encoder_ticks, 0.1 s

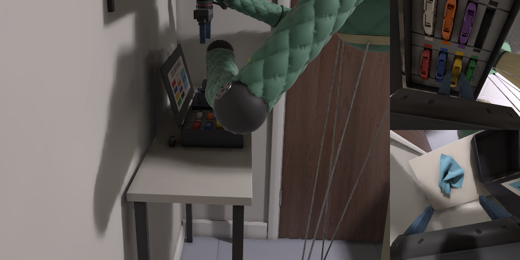R joints 15 47 -10 115 53 -114 27, 644 -450 255, 0 0 -100, 0 100 0, 110. L joints 39 33 -77 119 -135 94 -6, 509 18 81, 1 0 -100, -100 -10 -1, 17. Torso joints 931. Base. Camera 274 1470 593, 20 -91 -35, -98 -21 -2
2224,2577,1934,3352,2655,755,2351,110,2495,2421,1175,3397,511,3123,1984,17,931,0,0,2048

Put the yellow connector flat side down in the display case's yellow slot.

2224,2577,1934,3352,2655,755,2351,110,2489,2420,1169,3385,502,3110,1979,0,931,0,0,2048
